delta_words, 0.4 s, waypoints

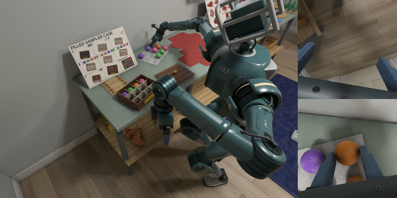R -1 803 1470, -46 85 26, 50 0 87, 42. L 34 574 412, 0 100 0, 7 0 -100, 110. Base. Camera 842, -3 71 70, 100 4 0

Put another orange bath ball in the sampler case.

R up 41 near 5 ccw 2 tipright 1 close 5 B500500500
